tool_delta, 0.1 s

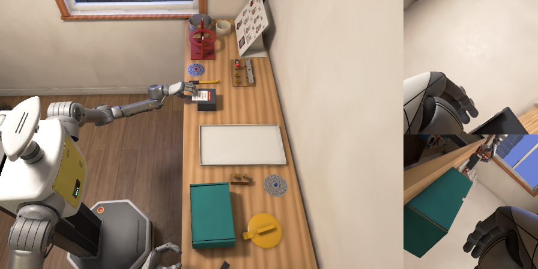R -92 1192 203, 100 -7 4, -4 -9 100, 29, tips 15 28 134, 24 73 135, 7 73 135, -12 75 132. L -49 1254 1116, 86 50 -1, -50 86 0, 30, tips 15 -27 134, 25 -74 135, 6 -73 135, -12 -74 131. Base. Camera 2194, 0 83 55, 100 0 0

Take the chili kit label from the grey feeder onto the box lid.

R500500500500500500499t500500500i500500500m500500500r500500500 L500500500500500500492t501496500i500504500m501505500r500505500 B500500500
